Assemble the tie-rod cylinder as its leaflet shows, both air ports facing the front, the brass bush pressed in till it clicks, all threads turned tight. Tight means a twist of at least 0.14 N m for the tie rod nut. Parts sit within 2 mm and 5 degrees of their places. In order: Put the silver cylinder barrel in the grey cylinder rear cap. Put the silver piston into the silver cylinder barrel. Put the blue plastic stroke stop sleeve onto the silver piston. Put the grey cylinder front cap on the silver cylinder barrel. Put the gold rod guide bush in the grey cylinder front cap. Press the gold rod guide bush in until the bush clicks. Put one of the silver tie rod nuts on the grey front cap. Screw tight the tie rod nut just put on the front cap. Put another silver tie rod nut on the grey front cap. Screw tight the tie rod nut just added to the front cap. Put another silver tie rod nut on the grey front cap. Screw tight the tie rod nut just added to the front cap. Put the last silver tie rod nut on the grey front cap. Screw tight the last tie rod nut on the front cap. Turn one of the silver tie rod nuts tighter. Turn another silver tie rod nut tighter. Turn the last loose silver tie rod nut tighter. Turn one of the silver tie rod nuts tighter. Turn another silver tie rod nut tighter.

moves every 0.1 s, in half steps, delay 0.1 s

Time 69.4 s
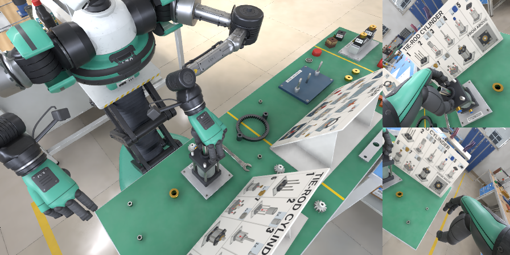C553 R429631296500600500571500430052t515513624i524580626m506580625r490540566l478539559e331597337 L503648335500600499436501577039t515479623i524423625m507427625r490460560l478460554e539605422

Li500503501m500498501r500500502
L498504504t500501501i500501500m500499501r500500504l500501504
L498492504t501493500i500502500m499503500r500500502l500500501
L498474501t501485497i499505499m499507498r500499498l500500498e502482499
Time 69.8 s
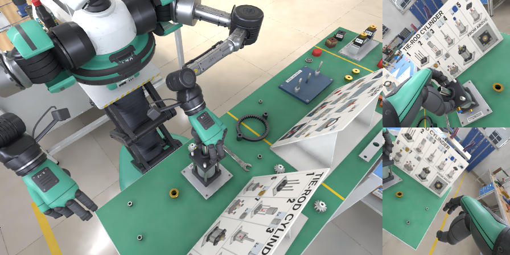C553 R429631296500600500571500430052t515513624i524580626m506580625r490540566l478539559e331597337 L503648335500600500436500577040t515480624i524424625m506426625r490460565l478461559e539605423

L500452500t500501500i500502500m500499500r500500502l500500501e502472496
L498438501r500500502e501470494
L498440501r500500502l500500502
L500450500r500500501
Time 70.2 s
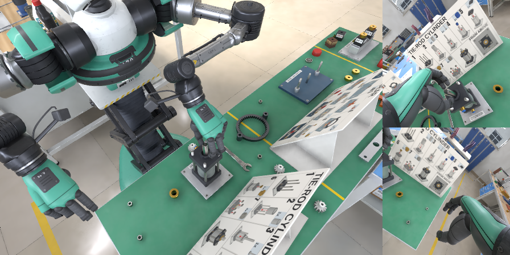C553 R429631296500600500571500430052t515513624i524580626m506580625r490540566l478539559e331597337 L503636335500600499436501577039t515480624i524426625m506426625r490460565l478461560e539599422

L500466500l501500500
L501478502
L500488500
hold
